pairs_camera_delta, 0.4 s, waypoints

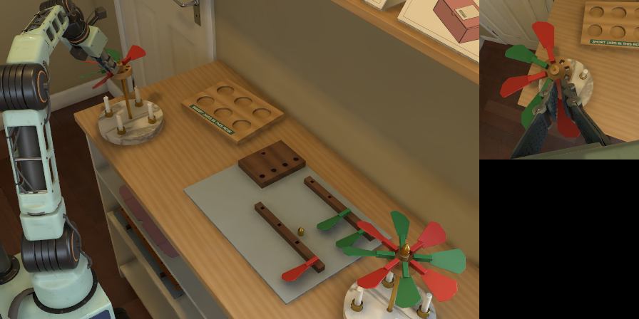R -367 -263 1686, 25 34 91, 90 26 -35, 9. Base. Camera 2019, -2 -75 -67

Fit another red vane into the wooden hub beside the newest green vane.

position x=-7 y=-4 z=+4 rotation rx=+1.7 ry=+12.3 rz=+12.0 grip=-9 | base forward=+0 left=+0 turn_left=+0.0
